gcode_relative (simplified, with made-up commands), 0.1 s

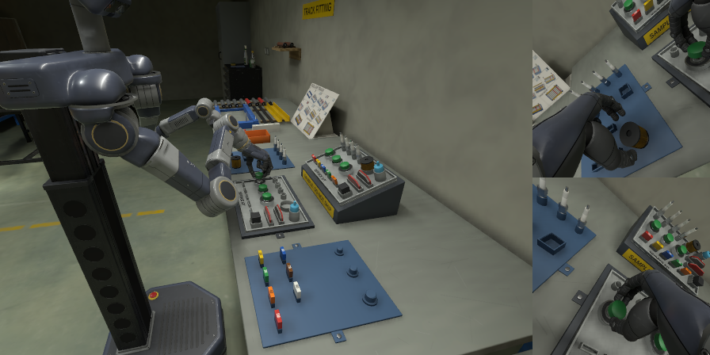R 460 96 53, 0 -1 -100, 100 0 0, 24, tips 15 26 124, 24 65 125, 6 65 125, -10 43 56, -22 42 51. L 393 295 65, 0 -1 -100, -100 0 0, 59, tips 15 -10 124, 24 -84 125, 6 -84 125, -10 -40 66, -21 -40 59. Base. Camera 286 -843 544, 19 86 -47, 98 -22 -1

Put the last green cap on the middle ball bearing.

T1 G91 G1 X0.8 Y-0.7 Z0.3 A0.0 B0.0 C0.0 S8.7
T2 G91 G1 X-0.1 Y-0.8 Z0.1 A0.0 B0.0 C0.0 S58.8
